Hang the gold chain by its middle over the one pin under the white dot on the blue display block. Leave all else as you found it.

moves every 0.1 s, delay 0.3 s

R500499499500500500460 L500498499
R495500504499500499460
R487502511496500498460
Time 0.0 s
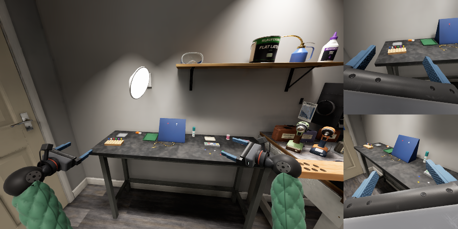C519 R575590380439509579575473561110e590690271 L381592382510507599594530488110e431692289

R476505520494501497460 L500499499
R468508528492501496460
R463509532490501495460
R462509533489501495479
R462509532489502495500
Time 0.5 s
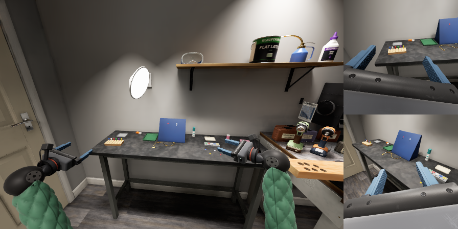C519 R569592385440515578574474562069e590688275 L381592382510507599594530488110e431692289

R462509531490502495500
R463508531490501495500
R462508532490501495500
R462509533490501495500
R462509532490501495500
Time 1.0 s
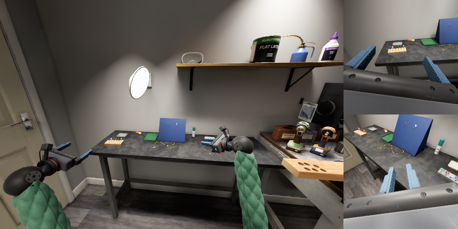C519 R550597403444534575574480564026e584681291 L381592382510507599595530488110e431692289

R463509531489501495500
R464508531490502495500
R464508531490502495500e482476529
R463508531490501495500e482474530
R463508532490501495500e479472530
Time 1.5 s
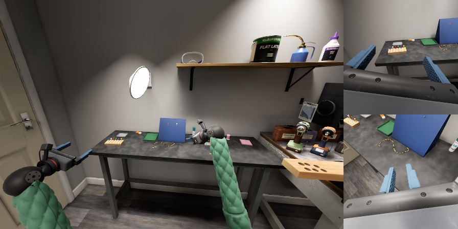C519 R528603423449555566573487567026e575671307 L381592382510507599595530488110e431692288

R464508531490501495500e476471528
R464507530490501495500e475469527
R465508530490501495500e475468526
R466511529490502496500e475468524
R467514528490502496500
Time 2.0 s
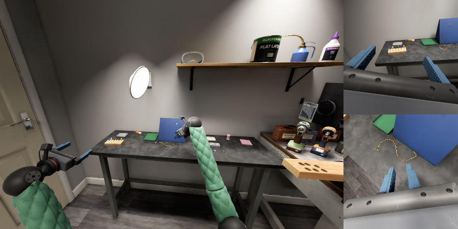C519 R510608439456569557574492567026e564658322 L381592381510507599595530488110e431692288

R473516523491501496500
R481517516493501496500
R490516509495501497500
R496513505497500498500
R498508502
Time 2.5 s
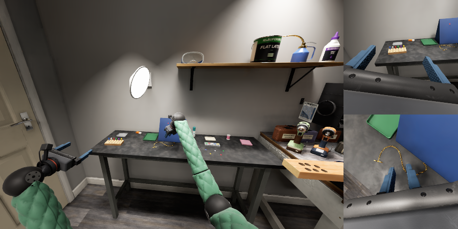C519 R492617455464583542575499566026e552642334 L381592381510507599595530488110e432692288

L501498499
R500499499
hold
hold
hold
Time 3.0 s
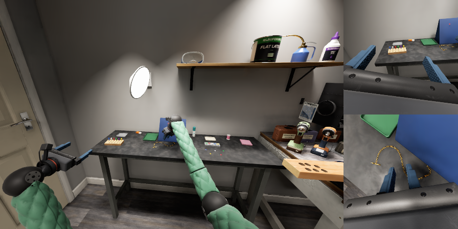C519 R490622457466586539575499566026e549639335 L381592381510507599595530488110e432692288

hold
R502496498
hold
hold
R501498499
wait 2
R499505501499502500500
R496514504499503500500
R493525508500504500500e495502498
R492531511500505500500e494502498
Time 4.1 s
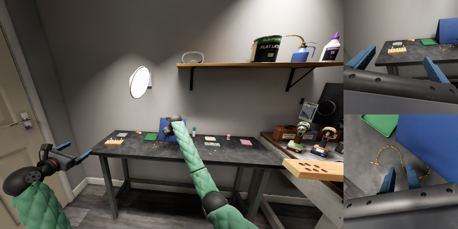C519 R490622457466586539575500566026e549639335 L381592381510507599595530488110e432692288

R493528511
R493520508500502501500
R497511504
R498507502
hold
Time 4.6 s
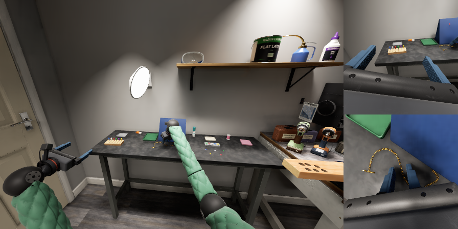C519 R486635462469586540579501561026e546641334 L381592381510507599595530488110e432692288

hold
hold
hold
R500500500500500500474
hold
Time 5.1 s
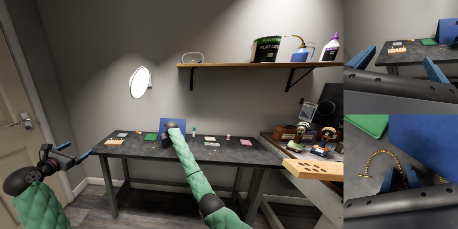C519 R485638464469586541580501560026e545641334 L381592381510507599595530488110e432692288

hold
hold
R499499498
hold
hold
hold
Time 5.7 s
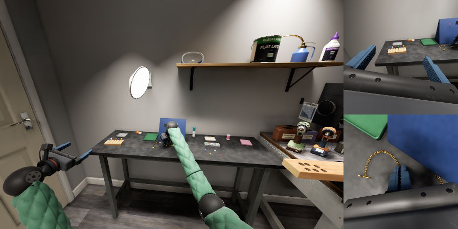C519 R485638464469586541580500560003e545641334 L381592381510507599595530488110e432692288

R501488499501498499500
R502476499502497496500
R504463499504494491500
R505457499505492488500e508472518
R507453500506490486500e510468519 L501498498
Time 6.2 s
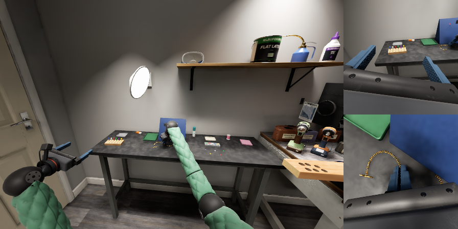C519 R485636464469586541579499562003e545641334 L381592381510507599595530488110e432692288

R508454500506490485500e509467519
R510456499506489484500
R515460499506490484500
R523465499506490485500
R528470499506490486500 L501498499
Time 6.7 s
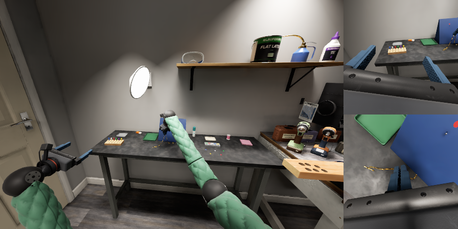C519 R488614464484588545565475572003e550628341 L381592381510507599594530488110e432692288

R533476501506490485500e528484507
R533480505506490485500
R531484513506489485500
R524490520506490486500
R516493524506492487500
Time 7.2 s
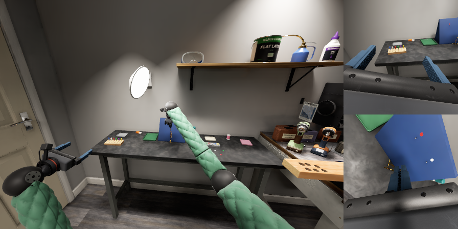C519 R499600464498585552543454577003e561618346 L381592381510507599594530488110e432692288

R508497522504494490500
R504498516503496494500
R503498509502497497500
R502498504
R501498501501499499500
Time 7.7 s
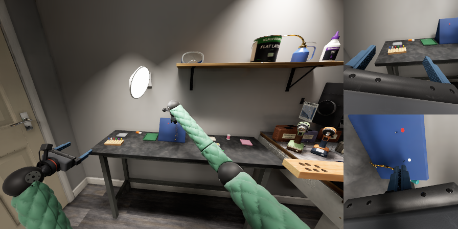C519 R510595474509579560517439578003e569610349 L381592381510507599595530488110e432692288

hold
R501498498
hold
R501500501
R501503506e495494502
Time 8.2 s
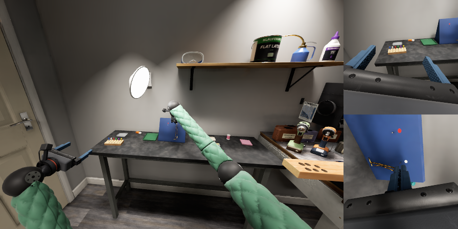C519 R511596477510578562512437577003e569609349 L381592381510507599595530488110e432692288

R502507510
R503509513
R503510514
R502508512
R502505508
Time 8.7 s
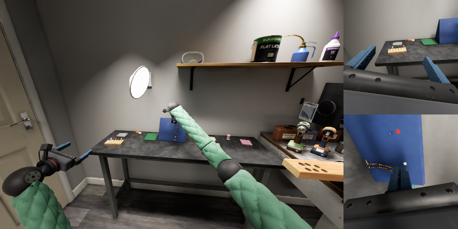C519 R511598481510578562512437577003e569607350 L381592381510507599595530488110e432692288

R502502505
R502501503
hold
hold
hold
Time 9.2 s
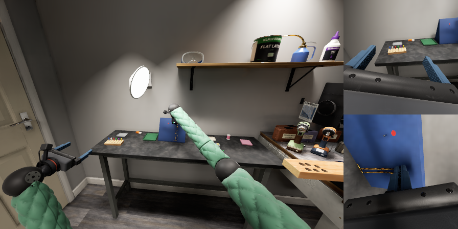C519 R512602486510578562513437577003e566606350 L381592381510507599595530488110e432692288

hold
R501498499500500500510
hold
hold
R501498498
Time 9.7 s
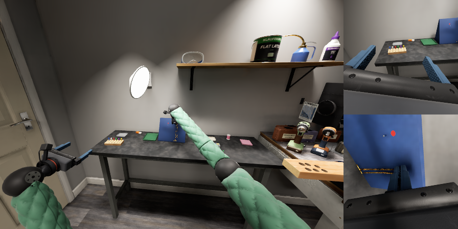C519 R512602486510578562512437577003e566606350 L381592381510507599595530488110e432692288

hold
hold
R501498498500500500540
R500494491500500500540
R499488483500500500526
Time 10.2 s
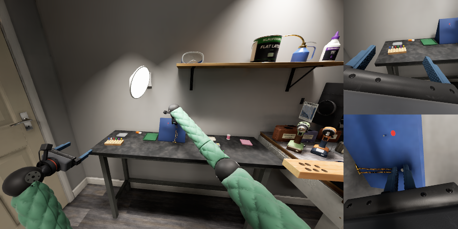C519 R512602486510578562512437577013e566606350 L381592381510507599595530488110e432692288

R497481474e507504498
R496475467
R496471465
R496471466
R497476472
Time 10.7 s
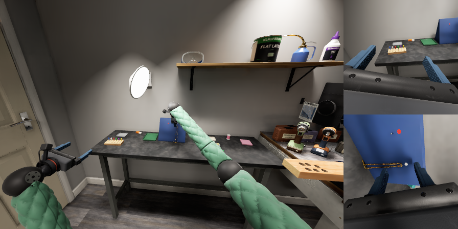C519 R511597478510578562512437577059e569608350 L381592381510507599594530488110e432692288

R498482478e502499500
R499489487e501498500
hold
hold
hold
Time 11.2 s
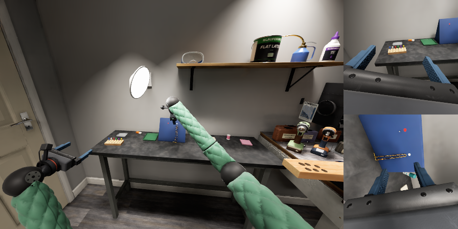C519 R509586465510578562512437577059e572610349 L381592381510507599595530488110e432692288

R501498499
hold
hold
hold
hold
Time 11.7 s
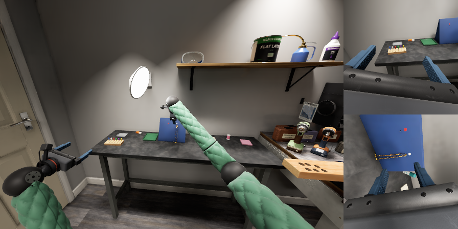C519 R509585464510578562512437577059e573609349 L381592381510507599595530488110e432692288

hold
hold
hold
hold
hold
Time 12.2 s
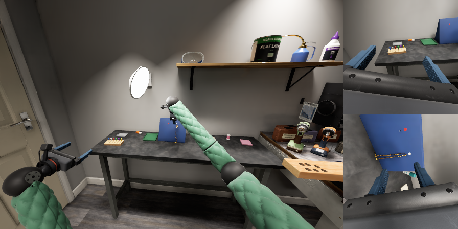C519 R509585464510578562512437577059e573609349 L381592381510507599595530488110e432692288

done
